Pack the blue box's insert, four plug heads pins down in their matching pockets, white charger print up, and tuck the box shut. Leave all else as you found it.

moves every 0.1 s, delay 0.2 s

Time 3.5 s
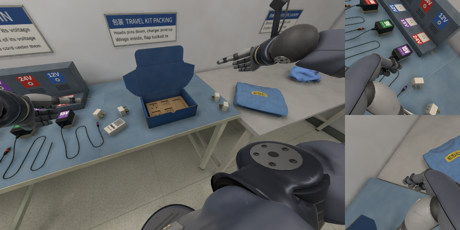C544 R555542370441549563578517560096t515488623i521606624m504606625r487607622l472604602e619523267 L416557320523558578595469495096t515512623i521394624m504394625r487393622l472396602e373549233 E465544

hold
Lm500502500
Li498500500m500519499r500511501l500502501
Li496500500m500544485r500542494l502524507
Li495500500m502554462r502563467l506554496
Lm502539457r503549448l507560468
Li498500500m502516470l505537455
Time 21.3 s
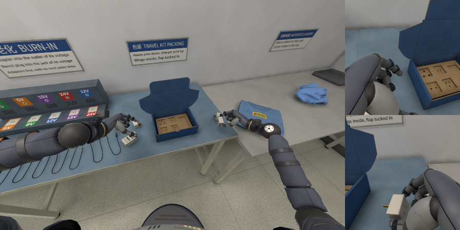C546 R567624361429567520495466594023t515518624i516568625m506544565r491541558l479541553e605617252 L455605333564575517525500403050t515498624i515409626m506456574r490460566l479461560e363561258 E501546

R477490499510485494500m500501498r499501499l500501499
R476490498511485495500
R475491498511485495500
R475491498512486495500r500502499
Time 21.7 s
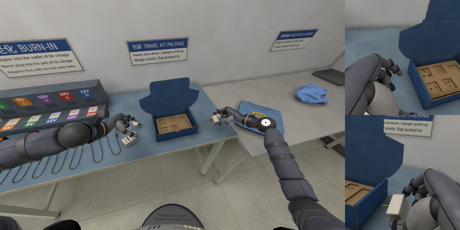C546 R558620361431571515471454584023t515518624i516568625m506545563r490542557l478542551e602617258 L455605333564575517525500403050t515498624i515409626m506456574r490460566l479461560e363561257 E501546

R475492498512487494500
R475493498513487494500
R475493498513487494500
R475494498513488494500
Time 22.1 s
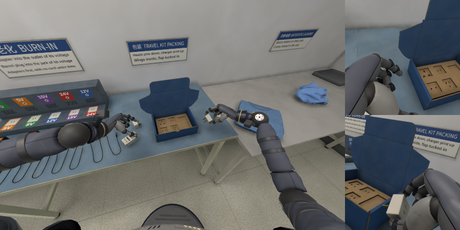C546 R547616360434574514451444567023t515518624i516568625m506545562r490543556l478542551e599617264 L455605333564575517525500403050t515498624i515409626m506456574r490460566l479461560e363561257 E501546

R475495497513488493500
R475496497514489493500
R475496497514489493500
R475497497514490492500
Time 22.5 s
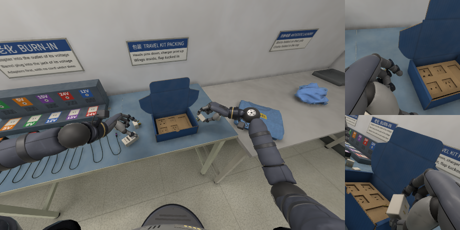C546 R537614359439577518435439544023t515518624i516568625m506545562r490543556l478542551e595617269 L455605333564575517525500403050t515498624i515409626m506456574r490460566l479461560e363561257 E501546

R476498497514490491500
R476499497513490491500
R476500497513491490500
R476501497513492490500
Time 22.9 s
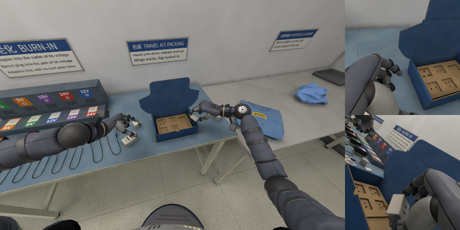C546 R526613358446580525422441521023t515518624i516568625m506545562r490543556l478542551e591617274 L455605333565575517525500403050t515498624i515409626m506456574r490460566l479461560e363561257 E501546

R477501497513492490500
R477502497513491489500
R478504497513491488500
R478505497512492487500
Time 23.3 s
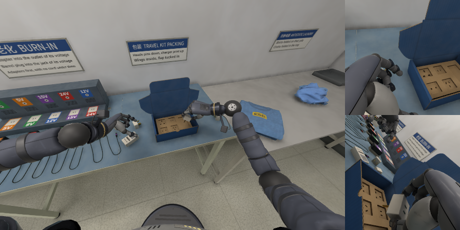C546 R516614357454582535413452500023t515518624i516568625m506545562r490543556l478542551e588615278 L455605333565575517525500403050t515498624i515409626m506456574r490460566l479461560e363561257 E501546

R479507497511493487500
R480509497511492487500
R484511497510492487500
R487513498509493487500
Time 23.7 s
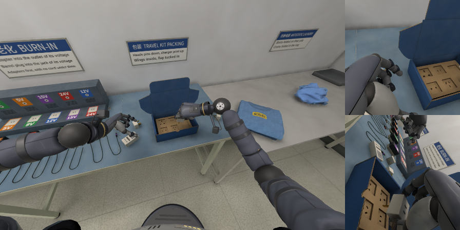C546 R507617357466583544406471482023t515518624i516568625m506545562r490543556l478542551e585613283 L455605333565575517525500403050t515498624i515409626m506456574r490460566l479461560e363561257 E501546

R492514499507495490500
R496514499505497493500
R499509499
hold
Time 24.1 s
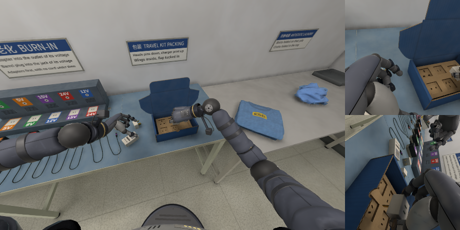C546 R503622356475582552405490471023t515518624i516568625m506545562r490543556l478542551e584612285 L455605333565575517525500403050t515498624i515409626m506456574r490460566l479461560e363561257 E501546

R500500500500500500500
R500500500
R500501500
R499505500
R498510499501501499500
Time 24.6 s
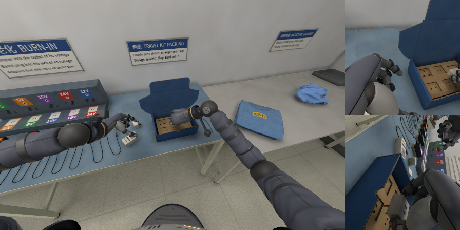C546 R503624356477582553405492470023t515518624i516568625m506545562r490543556l478542551e583613285 L455605333565575517525500403050t515498624i515409626m506456574r490460566l479461560e363561257 E501546

R499513499
R499513500501501500500
R500512500
R500511500
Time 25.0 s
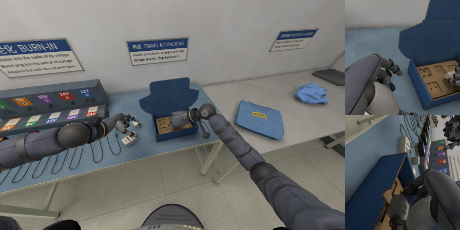C546 R502629356478581554405493471023t515518624i516568625m506545562r490543556l478542551e583614283 L455605333565575517525500403050t515498624i515409626m506456574r490460566l479461560e363561257 E501546

R501507500
hold
hold
hold
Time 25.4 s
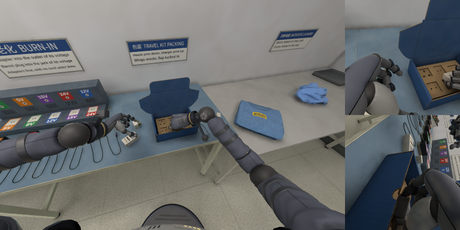C546 R502632356478581554404493471023t515519624i516568625m506545562r490543556l478542551e583615282 L455605333565575517525500403050t515498624i515409626m506456574r490460566l479461560e363561257 E501546

R500503500
R500506500
R500508500
R500506500
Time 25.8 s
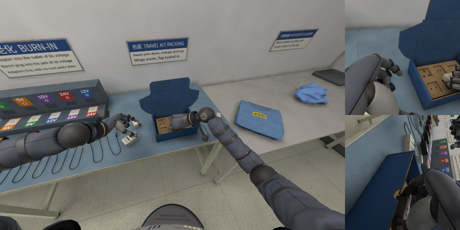C546 R502633356478581554404493471023t515519624i516568625m506545562r490543556l478542551e583616281 L455605333565575517525500403050t515498624i515409626m506456574r490460566l479461560e363561257 E501546

R500504500
hold
Rt504519497i502482495
hold
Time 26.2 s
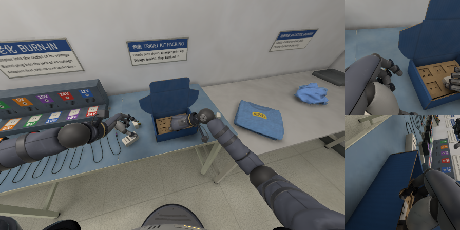C546 R502635356478581555404494471023t514519624i516568625m506545562r490543556l478542551e583616281 L455605333565575517525500403050t515498624i515409626m506456574r490460566l479461560e363562258 E501546

Rt503514498i501486497
Rt501505499i501495499
Rt500499500i501501500
Rt500498500i501502500
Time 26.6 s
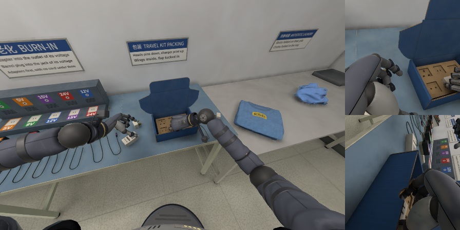C546 R502635356478581555404494471023t514519624i515568626m506545562r490543556l478542551e583616281 L455605333565575517525500403050t515498624i515409626m506456574r490460566l479461560e363562258 E501546

R500502500t500496500i500503500
Rt501495500i500503500
Rt501495500
hold
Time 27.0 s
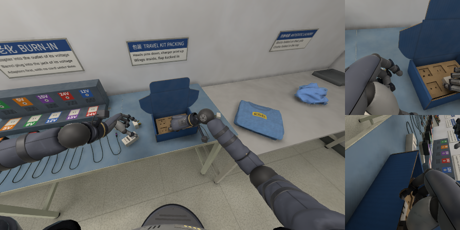C546 R502635356478581555404494471027t513516624i516572626m506545562r490543556l478542551e583616281 L455605333565575517525500403050t515498624i515409626m506456574r490460566l479461560e363561258 E501546

Rt502496500
Rt502496500
Rt502496501
Rt503496501
R500500500
R501493501t503496500
R501484501
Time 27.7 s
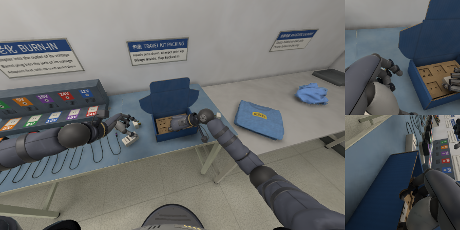C546 R502635356478581554404494471032t513513624i516573626m506545562r490543556l478542551e583616281 L455605333565575517525500403050t515498624i515409626m506456574r490460566l479461560e363561258 E501546

R500473500t501502500i500503500m500499503r500499502l500499501
R500467499t499506500i499503500m500499506r500496504l501498505
R500466500t499506500r500499505l500499503
R500469501t499504500m500500506r500499503l501498505
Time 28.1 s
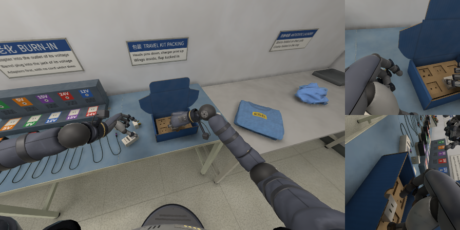C546 R502625356478581554405493471032t516513624i516575626m506544565r490542558l478541553e583613284 L455605333565575517525500403050t515498624i515409626m506456574r490460566l479461560e363561257 E501546

R500481500t500502500m500500506r500501504l501499504
hold
Rm500500503r500500503l500500502
R500500500
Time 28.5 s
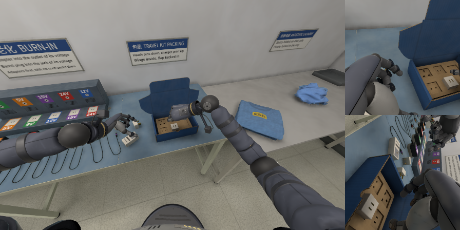C546 R502616356478581554404493471029t515517624i515576626m506544573r490541563l479539558e584610288 L455605333565575517525500403050t515498624i515409626m506456574r490460566l479461560e363561257 E501546

R501500500500501500500t500497500i500504500r500500502l500500501
R506501502497503503500t500489500i500512500r500499501
R512501505494506506500t500485500i500516500r500499501
R519501507492509508500
R522501508490511510500i500505499e506507489
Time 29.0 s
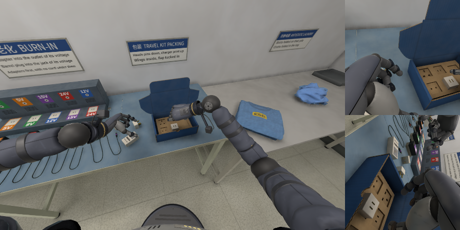C546 R505617357477582552404488476044t515507625i515587626m506544574r490540566l478539559e585611286 L455605333565575517525500403050t515498624i515409626m506456574r490460566l479461560e363561257 E501546

R524501509489511510500e505507489
R524501509489512510500
R525500509489513509500
R525500508489513509500
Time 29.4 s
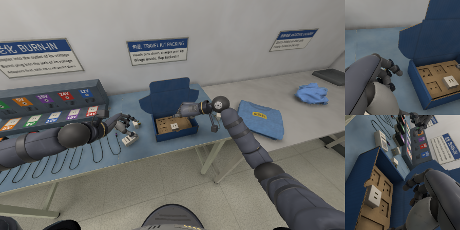C546 R514617360472586543404472495052t515501624i515592625m506544574r490540566l478539559e587613282 L455605333565575517525500403050t515498624i515409626m506456574r490460566l479461560e363561257 E501546

R525500508489513509500
R525500509489513508500
R525499509489513508500
R526499509489514508500
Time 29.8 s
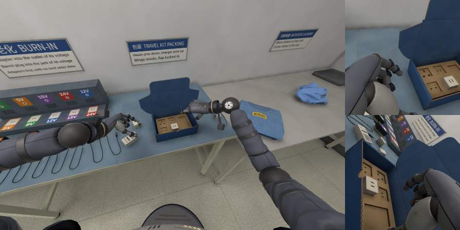C546 R525617364468589534410460519052t515501624i515592625m506544574r490540566l478539559e590614279 L455605333565575517525500403050t515498624i515409626m506456574r490460566l479461560e363561257 E501546

R526500509489514507500
R526500508490514507500
R527500508490515507500
R527500508490515507500
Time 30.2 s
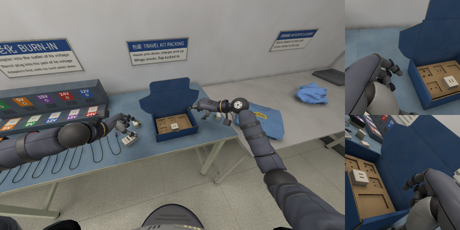C546 R534617367465590527420456540052t515501624i515592625m506544574r490540566l478539559e593614277 L455605333565575517525500403050t515498624i515409626m506456574r490460566l479461560e363561257 E501546

R526499509490515507500
R526500509491515508500
R527500508491515508500
R527500508491515507500
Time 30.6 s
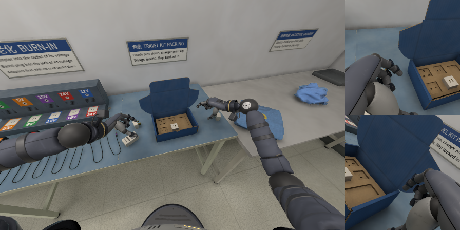C546 R547617371459589522439456566052t515501624i515592625m506544574r490540566l478539559e596613274 L455605333565575517525500403050t515498624i515409626m506456574r490460566l479461560e363561257 E501546

R527500508491515507500
R526501508491515508500
R526501508492515508500
R526502508492515508500
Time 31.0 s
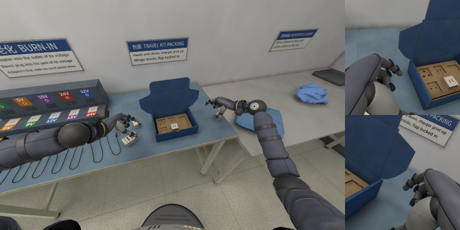C546 R558617374453586520461460583052t515501624i515592625m506544574r490540566l478539559e599613272 L455605333565575517525500403050t515498624i515409626m506456574r490460566l479461560e363561257 E501546

R527502507492515509500
R526502507492515509500
R526503508492515509500
R525504508491515509500
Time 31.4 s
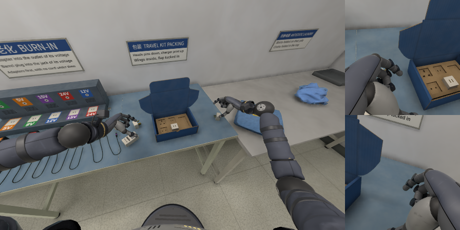C546 R570618377447582521485467593052t515501624i515592625m506544574r490540566l478539559e600613270 L455605333565575517525500403050t515498624i515409626m506456574r490460566l479461560e363561257 E501546

R525505508491514510500
R524506508491514510500
R522510508492513510500
R518513507492512509500
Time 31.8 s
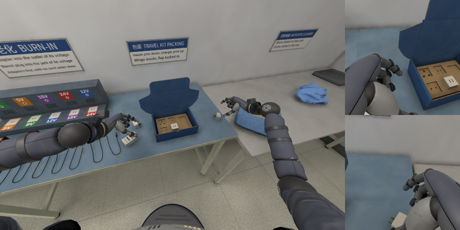C546 R580620381439576522510480597052t515501624i515592625m506544574r490540566l478539559e601612271 L455605333565575517525500403050t515498624i515409626m506456574r490460566l479461560e363561257 E501546

R510514506492511508500
R503513504494508506500
R500509502497505504500
R500503500499502501500
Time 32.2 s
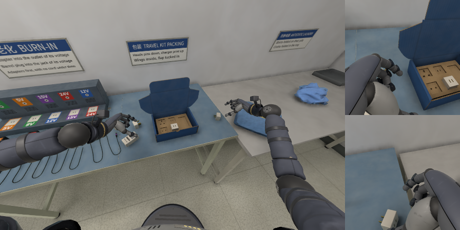C546 R585625383434571524526492596052t515501624i515592625m506544574r490540566l478539559e599613272 L455605333564575517525500403050t515498624i515409626m506456574r490460566l479461560e363561257 E501546

hold
hold
R494511500t500504500i500495500
R488522501500499500500t500505500i500494500
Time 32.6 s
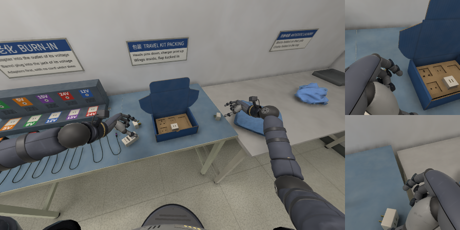C546 R585626383433570524528494596052t515501624i515592625m506544574r490540566l478539559e599613271 L455605333565575517525500403050t515498624i515409626m506456574r490460566l479461560e363561258 E501546

R486528501t500505500i500494500
R488525502t500505500i500494500
R490521502t500504500i500494500
R492515501t500504500i500494500
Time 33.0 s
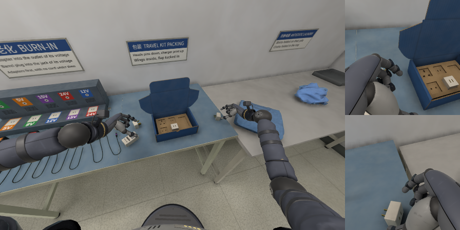C546 R580636384433570524527494596043t515507624i515585625m506544574r490540566l478539559e595616271 L455605333565575517525500403050t515498624i515409626m506456574r490460566l479461560e363561257 E501546

R496508500t500504500i500495500
Rt500504500i500495500
R500500500t500504500i500495500
Rt500504500i500495500
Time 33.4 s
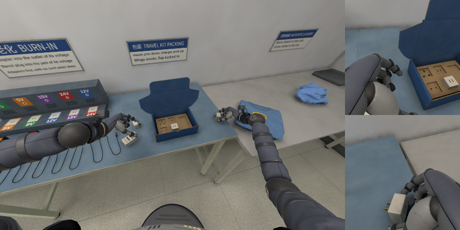C546 R578640384433570524527494596034t515512624i515578625m506544574r490540566l478539559e593617271 L455605333565575517525500403050t515498624i515409626m506456574r490460566l479461560e363561257 E501546

Rt500504500i500495500
Rt500504500i500496500
Rt501504500i500496500
Rt500505500i500496500
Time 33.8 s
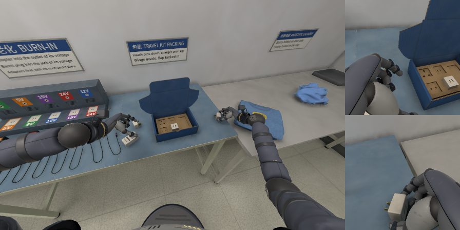C546 R578640384433571524527494596027t515516624i515572625m506544574r490540566l478539559e593617271 L455605333565575517525500403050t515498624i515409626m506456574r490460566l479461560e363561257 E501546

Rt500505500i500498500
Rt500505499i500495499
R500498500t501511498i501488497m500500497r500500497l501500498
R499491500502498498500t501516496i502482495
R498482500504495496500t501516497m500500497r500500497l501500497
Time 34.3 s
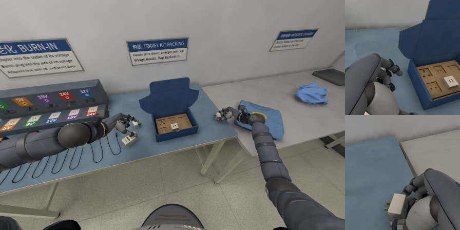C546 R578640384433570524527494596023t515519624i515570625m507544574r490540566l479539559e593617271 L455605333565575517525500403050t515498624i515409626m506456574r490460566l479461560e363561257 E501546

R493478499507492494500t501518497m500500497r500500497
R488478498509489492500i503483496m500500497l500500498
R483480497510487490500m500500497r500500497l500500498
R481482497510487490500
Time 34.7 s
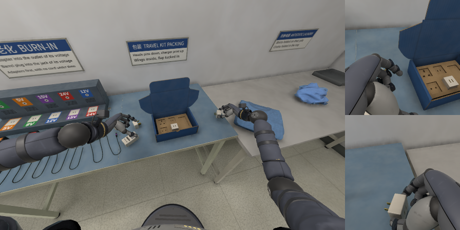C546 R575632384437574523516483597022t515520624i515569625m507544569r490540561l479539556e595616271 L455605333565575517525500403050t515498624i515409626m506456574r490460566l479461560e363561257 E501546

R479484497510487491500m500500497r500501497l500501498
R478484497510486491500
R477486496510486491500t502517496m500500497r500501498l500501498
R477487496510486491500
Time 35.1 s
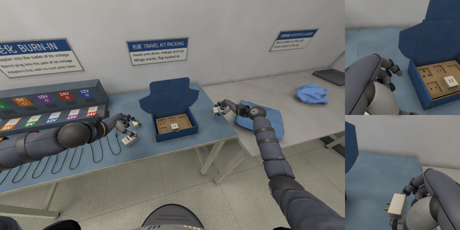C546 R566625383444579523493468594022t515520625i516569625m507544566r490541558l479540553e595615272 L455605333565575517525500403050t515498624i515409626m506456574r490460566l479461560e363561257 E501546

R476488496510486492500
R475488496510485492500m500501499r500501499l500501499
R474490495509485492500
R475490495510486492500
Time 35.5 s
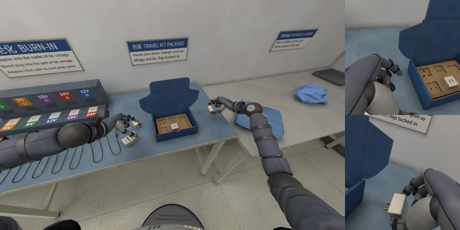C546 R556620381450583524469457585022t515520624i516569625m507544564r490541557l478541552e594614275 L455605333565575517525500403050t515498624i515409626m506456574r490460566l479461560e363561257 E501546

R475491496510486492500r499501499
R474492496510486492500
R474493495510486492500
R474493495511486493500
